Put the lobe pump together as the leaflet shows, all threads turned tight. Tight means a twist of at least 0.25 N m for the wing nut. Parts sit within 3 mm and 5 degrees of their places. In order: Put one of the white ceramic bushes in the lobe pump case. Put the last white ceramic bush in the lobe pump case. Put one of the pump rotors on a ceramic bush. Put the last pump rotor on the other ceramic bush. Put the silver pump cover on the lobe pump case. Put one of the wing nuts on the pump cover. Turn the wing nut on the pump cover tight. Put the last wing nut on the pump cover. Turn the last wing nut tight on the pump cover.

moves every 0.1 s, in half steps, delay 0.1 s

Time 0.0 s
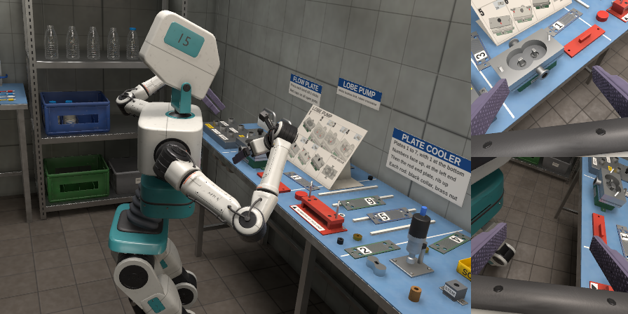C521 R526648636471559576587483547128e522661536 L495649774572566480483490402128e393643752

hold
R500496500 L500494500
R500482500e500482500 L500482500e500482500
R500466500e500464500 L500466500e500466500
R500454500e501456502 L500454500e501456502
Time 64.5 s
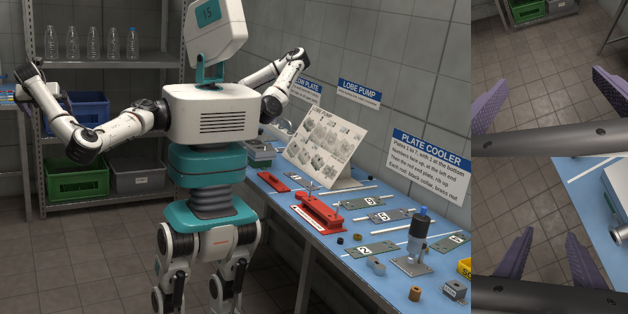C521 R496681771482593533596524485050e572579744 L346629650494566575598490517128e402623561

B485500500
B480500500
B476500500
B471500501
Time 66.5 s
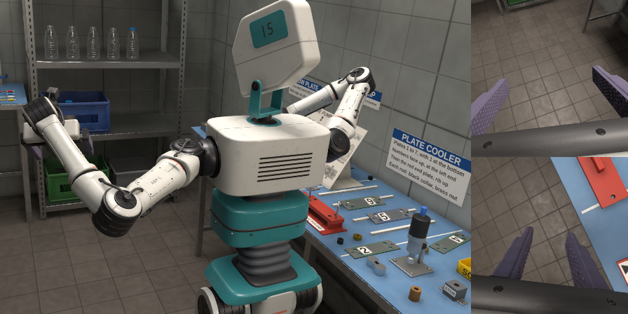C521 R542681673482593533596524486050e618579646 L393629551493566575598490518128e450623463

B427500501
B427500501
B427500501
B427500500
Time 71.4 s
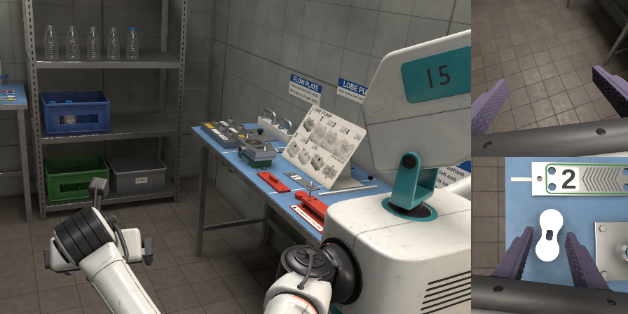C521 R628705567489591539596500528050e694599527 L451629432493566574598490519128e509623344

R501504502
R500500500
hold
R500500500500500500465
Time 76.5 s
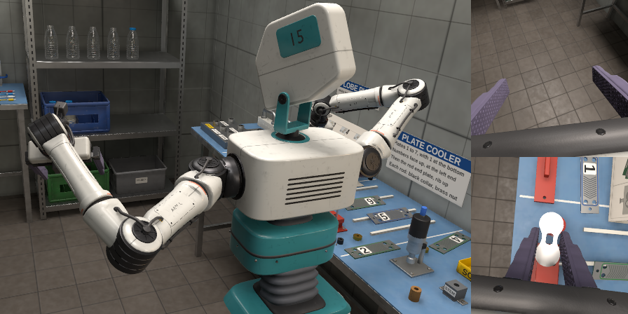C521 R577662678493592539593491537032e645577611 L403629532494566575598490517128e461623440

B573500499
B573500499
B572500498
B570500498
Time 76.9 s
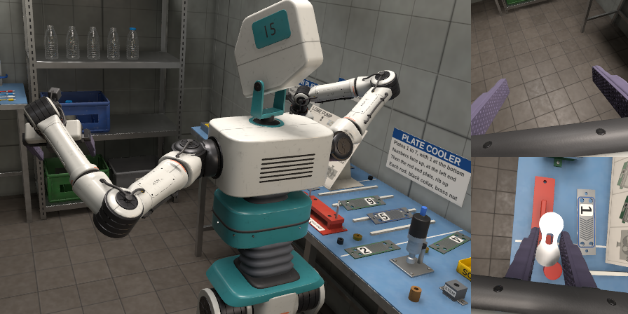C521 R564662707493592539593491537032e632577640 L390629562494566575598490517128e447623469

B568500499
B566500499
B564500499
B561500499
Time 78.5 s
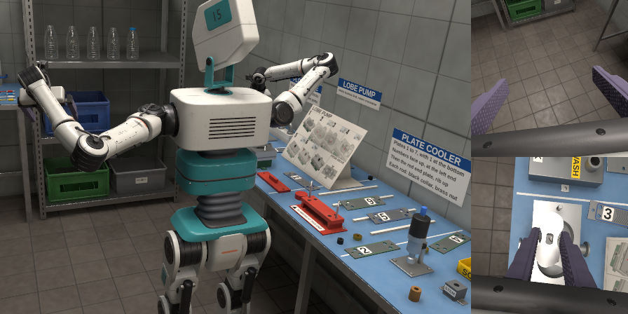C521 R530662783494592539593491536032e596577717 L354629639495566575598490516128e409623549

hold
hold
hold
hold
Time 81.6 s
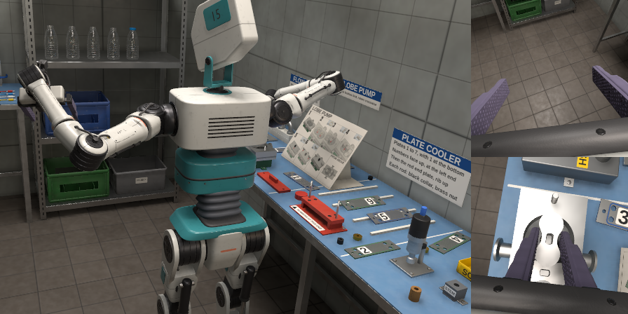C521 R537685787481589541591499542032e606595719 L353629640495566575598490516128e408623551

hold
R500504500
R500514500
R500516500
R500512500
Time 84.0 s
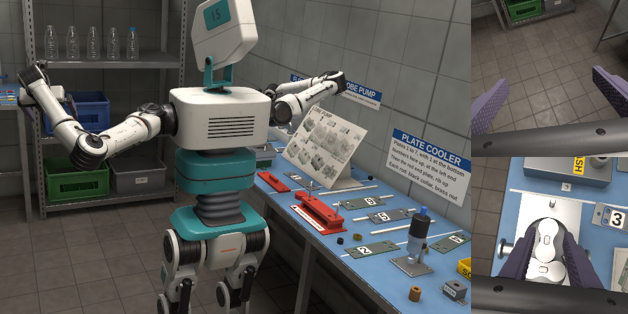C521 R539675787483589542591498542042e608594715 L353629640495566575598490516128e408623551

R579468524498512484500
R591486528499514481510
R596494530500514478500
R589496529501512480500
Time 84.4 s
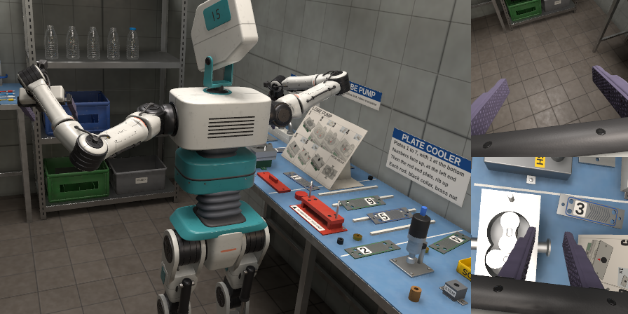C521 R556670793497591542593488534042e610593713 L353629640495566575598490516128e408623551

R554496517501508487500
R519498505
hold
hold
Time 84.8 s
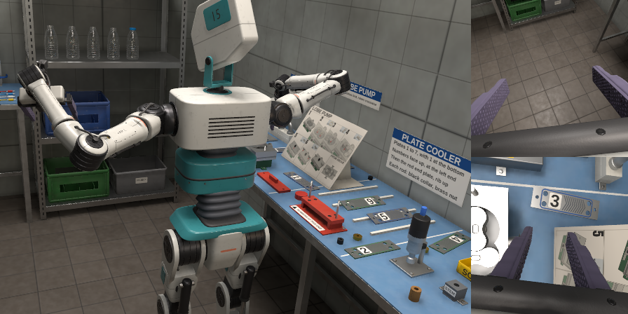C521 R565669796506591542593480530052e610592712 L353629640495566575598490516128e408623551

hold
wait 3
R498500501
hold
hold
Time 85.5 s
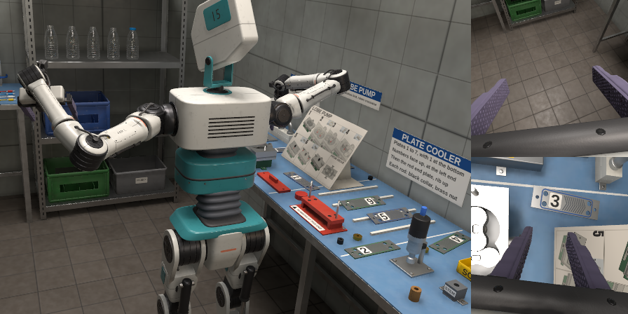C521 R565670796506590542593480530052e609592712 L354629640495566575598490516128e408623551

hold
B502500500
B510500500
B522500501
B533500501
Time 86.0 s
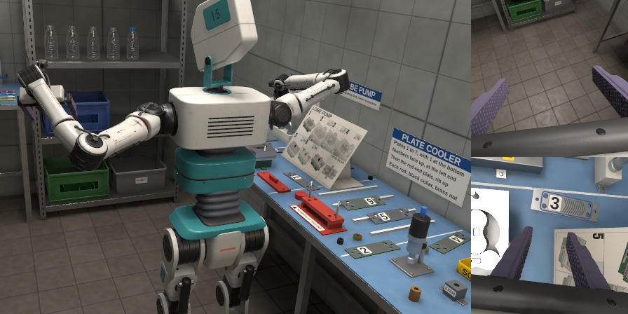C521 R564669798506590543593480530052e609592714 L353628642495566575598490516128e407623553

B543500501
B551500501
B557500501
B562500501
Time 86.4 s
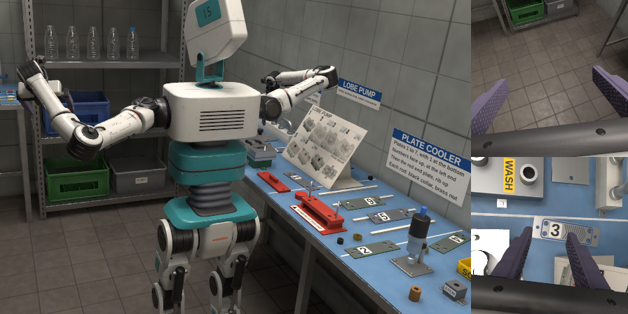C521 R554669819506590542593480530052e598592736 L343629663495566575598490516128e398623574

B565500502
B565500502
B563500501
B559500501
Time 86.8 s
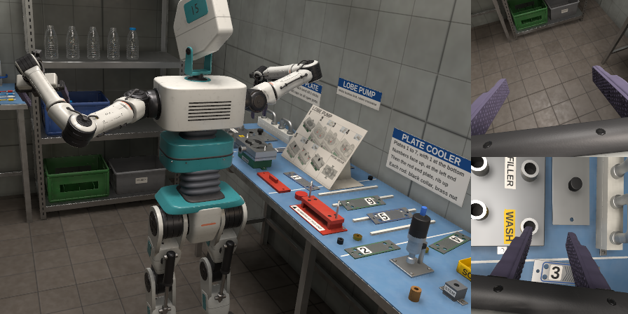C521 R541670846506591542593480530052e586592763 L330629689494566575598490517128e386623600

B554500501
B546500501
B538500501
B528500501
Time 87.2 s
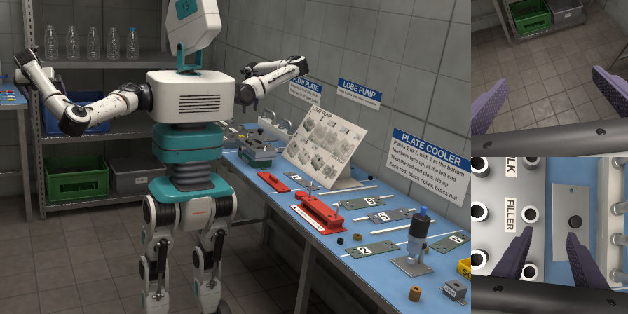C521 R532670864505591542593480531052e578592778 L322629706494567574598490517128e379623615

B517500500
hold
hold
hold
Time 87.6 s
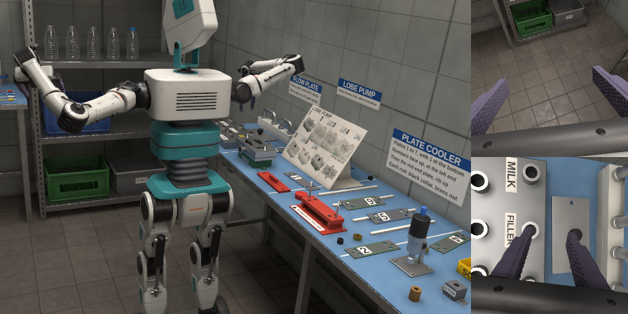C521 R529670869505591542593480531052e574592786 L319629712494567574598490517128e375623623

hold
hold
hold
hold
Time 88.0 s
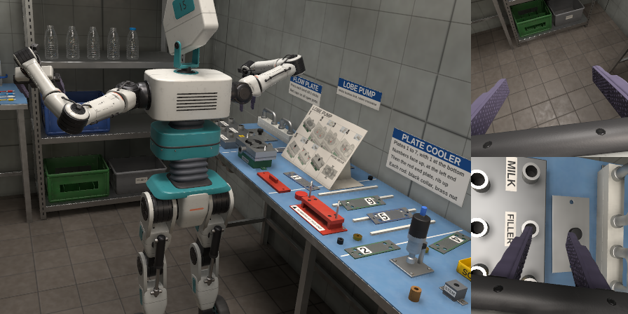C521 R529670869505590542593480531052e575592786 L320629711494566575598490517128e375623622

R541514511499506509500
R579532524499512518500e541564468
R588544527498512522500e530548473
R583544525497512520500
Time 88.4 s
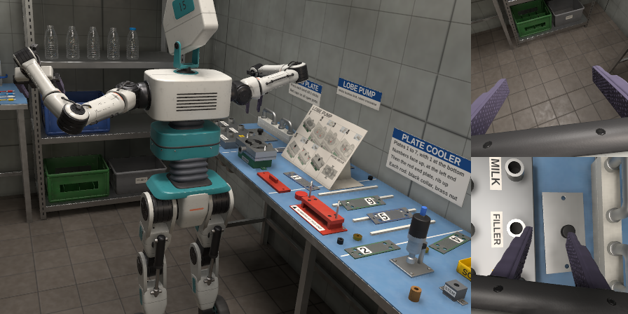C521 R542675873498591541597491525052e581601781 L320628711494566575598490517128e375623622

R566548519497510514500
R546554514499508509500
R525556507500504504500
R508550503
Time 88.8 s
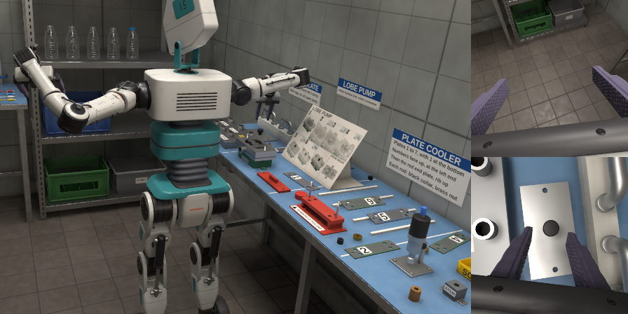C521 R553685876492591540598500519052e582604780 L319629711494566575598490517128e375623622

R500530500
hold
hold
hold
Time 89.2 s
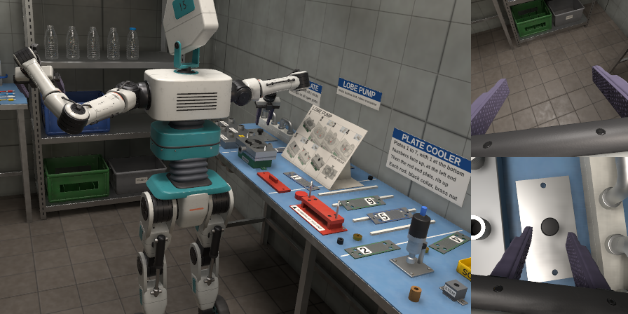C521 R553691876492591540598500519052e582608781 L319629711494566575598490517128e375623622

R498528512
R498554522
R499560524
R498546522
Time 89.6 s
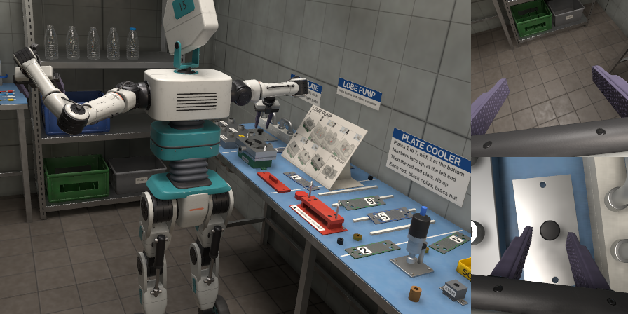C521 R553700880492592540598500520052e581620784 L320629711494566575598490517128e375623622

R496534517
R496528512
R499516507
hold
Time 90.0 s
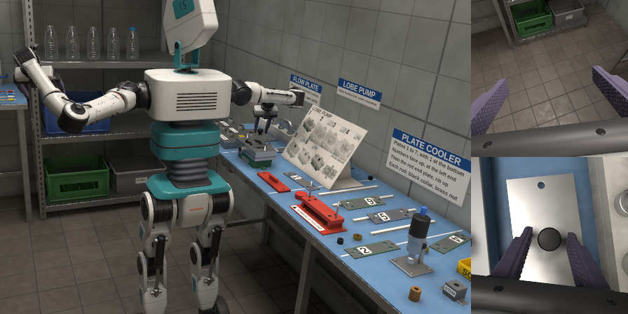C521 R552706883492591540598500520052e580630785 L319629711494566575598490517128e375623622

hold
hold
R500500500500500500460
R500500500500500500460
R500500500500500500460
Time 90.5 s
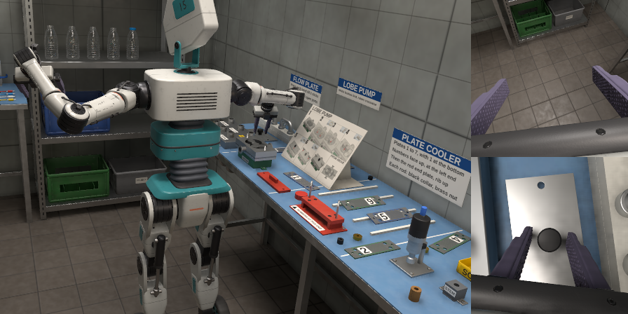C521 R552706883492591540598500519052e580630785 L319629711494566575598490517128e375623622

hold
R500500500500500500460
hold
R500498500
R500494500
R500486500
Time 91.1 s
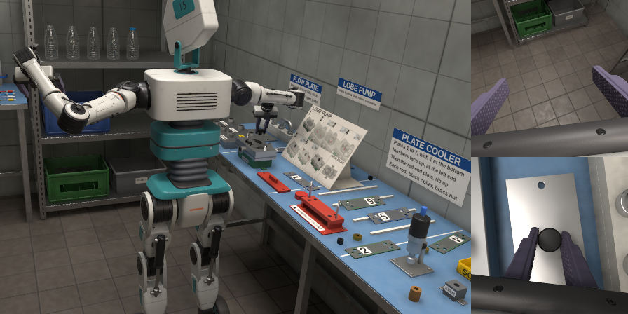C521 R552706883492591540598500519033e580630785 L319629711494566575598490517128e375623622

R500474500
R501462502
R499450503
R499440498
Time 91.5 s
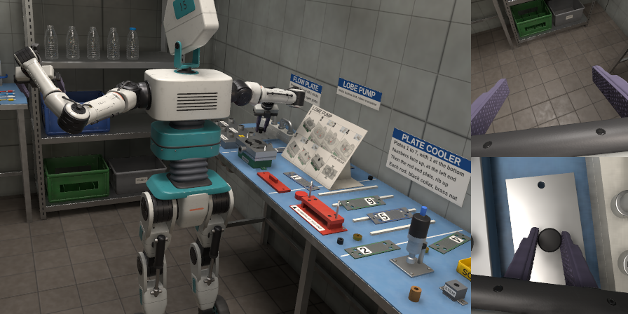C521 R552701882492592539598500519033e580627785 L320628711494566574598490517128e375623622

R499434498
R499434496
R496436491
R488430487
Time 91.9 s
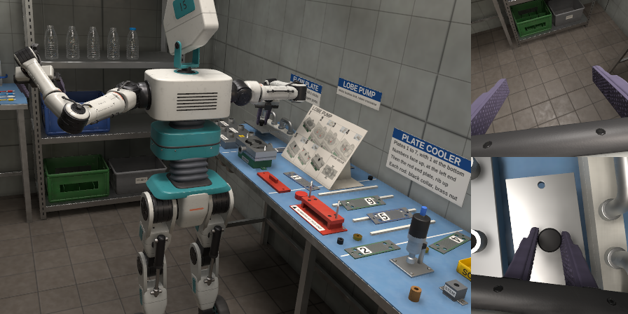C521 R552689882492592539598500519033e581619784 L320628711494566574598490517128e375623622

R470434480
R453442474
R435454468
R424462466
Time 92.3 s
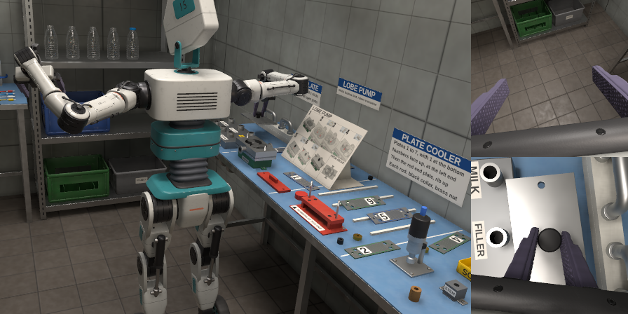C521 R543678876493592540598500519033e582613782 L320628711494566574598490517128e375623622

R415464461501500502500
R411464460
R408462459501500502500
R404462461
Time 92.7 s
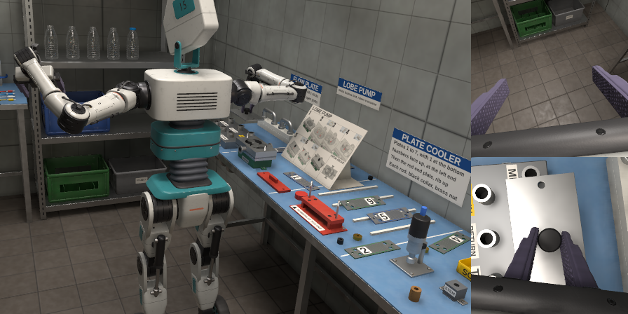C521 R527673868493592539598500518033e581622785 L320628711494566574598490517128e375623622

R403460462503500501500
R409462461
R443472476
R481486490
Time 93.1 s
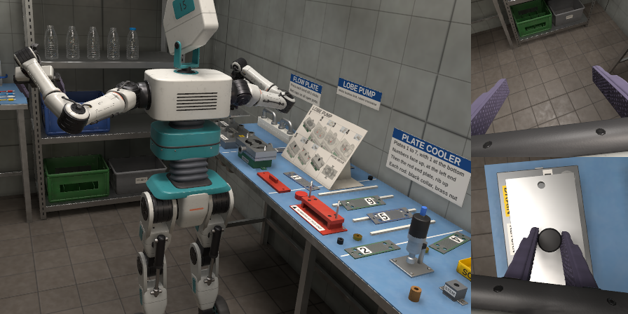C521 R507666860493591540598499518033e569638796 L319629711494567574598490517128e375623622

hold
R501494497
hold
hold
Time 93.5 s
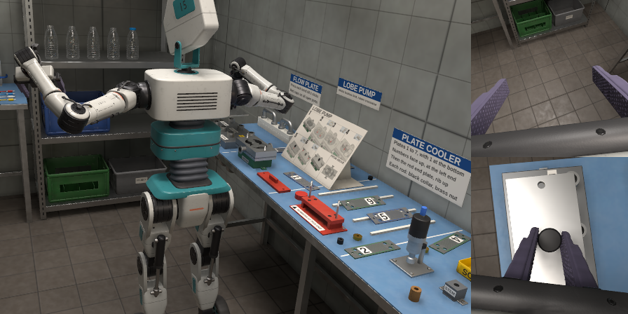C521 R507666860493591540598500518033e568639798 L320629711494566574598490517128e375623622

R499492496
hold
R499492496
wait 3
B497500500
B490500500
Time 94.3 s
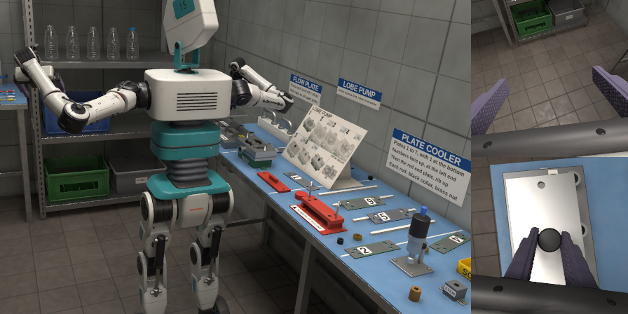C521 R506666860493591540598500518033e568639798 L320629711494566575598490517128e375623622

B479500500
B468500500
B458500499
B450500499
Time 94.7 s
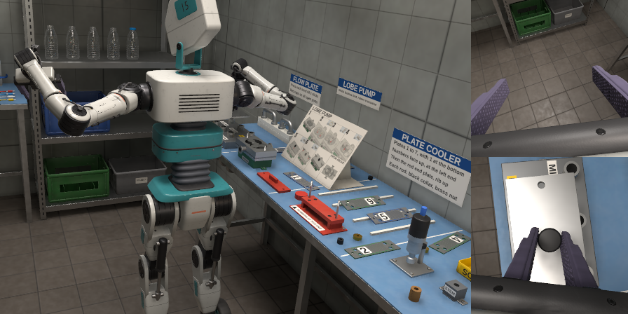C521 R511666850493592540598500518033e574639786 L324629702494567574598490517128e381623611

B443500499
B438500500
B435500500
B434500499
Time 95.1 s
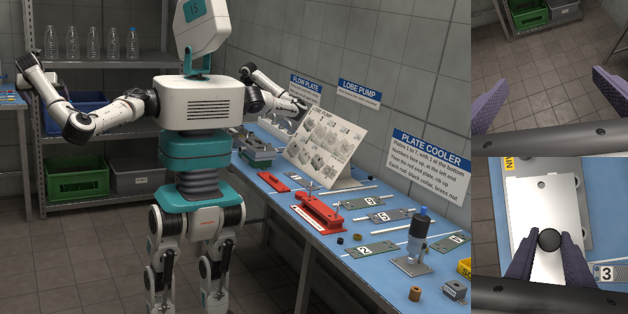C521 R521666830493592540598500518033e582639768 L334629682494567574598490517128e389623593

B435500499
B438500499
B443500500
B449500500
